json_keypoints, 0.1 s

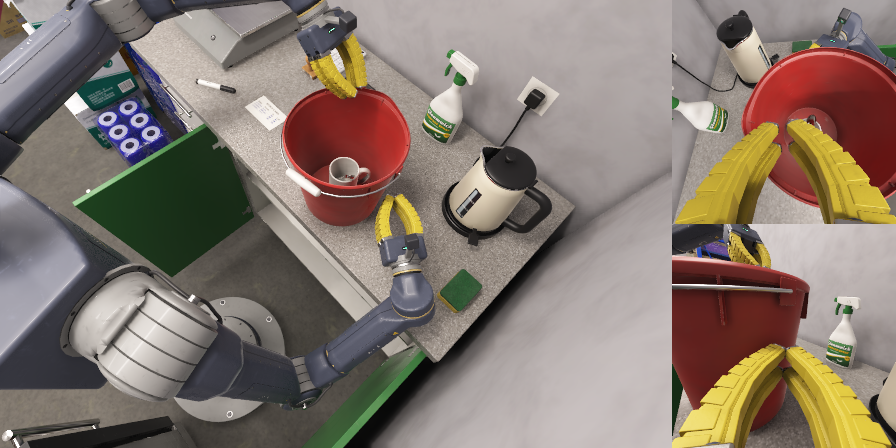R 522 -390 1070, 78 61 11, 62 -78 -6, 0. L 633 -216 1214, -9 -64 -76, -98 19 -5, 9. Camera 99 -452 1773, 39 18 -90, 49 -87 4
{"right": {"points": [428.4, -463.6, 1057.2, 516.2, -382.4, 1070.8, 528.6, -398.0, 1069.6]}, "left": {"points": [643.7, -138.7, 1305.2, 619.0, -213.1, 1213.3, 647.4, -218.6, 1214.6]}}

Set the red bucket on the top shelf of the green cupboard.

{"right": {"points": [428.4, -463.6, 1057.1, 516.3, -382.3, 1070.8, 528.8, -398.2, 1069.5]}, "left": {"points": [681.2, -97.1, 1294.3, 662.3, -194.4, 1225.9, 682.2, -196.6, 1226.5]}}
